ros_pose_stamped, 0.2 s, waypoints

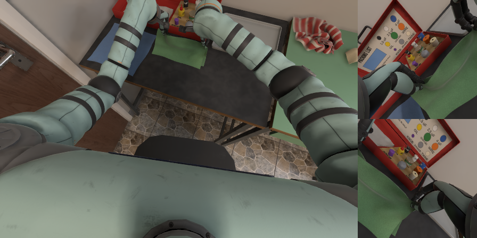R 604 -23 79, 0 0 -100, 97 -23 0, 0, tips 14 38 103, 19 47 104, 3 42 103. L 637 153 84, 0 0 -100, -97 23 0, 0, tips 10 -38 103, 19 -43 106, 4 -53 104. Base. Head 8 66. Camera 110 9 548, 29 6 -95, 14 -99 -2
right_pose: {position: {x: 0.6042, y: -0.0232, z: 0.0791}, orientation: {x: -0.784, y: -0.621, z: -0.002, w: 0.000}}
right_gripper: {position: 0.0000}
right_thumb: {thumb_x: 0.0144, thumb_y: 0.0377, thumb_z: 0.1029}
right_index: {index_x: 0.0191, index_y: 0.0473, index_z: 0.1039}
right_middle: {middle_x: 0.0031, middle_y: 0.0422, middle_z: 0.1029}
left_pose: {position: {x: 0.6367, y: 0.1535, z: 0.0840}, orientation: {x: -0.622, y: 0.783, z: 0.000, w: 0.002}}
left_gripper: {position: 0.0000}
left_thumb: {thumb_x: 0.0096, thumb_y: -0.0384, thumb_z: 0.1030}
left_index: {index_x: 0.0186, index_y: -0.0431, index_z: 0.1058}
left_middle: {middle_x: 0.0038, middle_y: -0.0534, middle_z: 0.1042}
base: {forward: 0.0000, left: 0.0000, turn_left: 0.000}
head: {pan: 0.140, tilt: 1.152}

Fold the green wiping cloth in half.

right_pose: {position: {x: 0.6004, y: -0.0225, z: 0.0943}, orientation: {x: -0.784, y: -0.621, z: -0.001, w: 0.000}}
right_thumb: {thumb_x: 0.0176, thumb_y: 0.0634, thumb_z: 0.0874}
right_index: {index_x: 0.0164, index_y: 0.0304, index_z: 0.0957}
right_middle: {middle_x: 0.0039, middle_y: 0.0362, middle_z: 0.0997}
left_pose: {position: {x: 0.6360, y: 0.1536, z: 0.0982}, orientation: {x: -0.622, y: 0.783, z: 0.001, w: 0.002}}
left_thumb: {thumb_x: 0.0167, thumb_y: -0.0658, thumb_z: 0.0868}
left_index: {index_x: 0.0147, index_y: -0.0195, index_z: 0.0929}
left_middle: {middle_x: 0.0037, middle_y: -0.0448, middle_z: 0.1006}
base: {forward: -0.0001, left: -0.0001, turn_left: 0.000}
